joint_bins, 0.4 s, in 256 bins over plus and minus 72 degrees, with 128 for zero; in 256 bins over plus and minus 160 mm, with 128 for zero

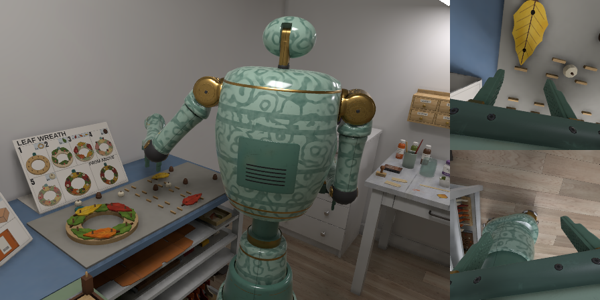R joints 5 3 -12 95 43 -118 52, 362 -196 789, 0 0 -100, 0 -100 0, 110. L joints -5 37 30 91 80 -129 1, 274 576 885, -7 3 -100, -37 -93 0, 65. Torso joints 427. Base. Camera -1131 -106 1530, 92 22 -33, 25 -97 6

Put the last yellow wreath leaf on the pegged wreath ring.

128 128 128 128 128 128 128 255 149 126 109 106 112 142 122 150 128 128 128 128
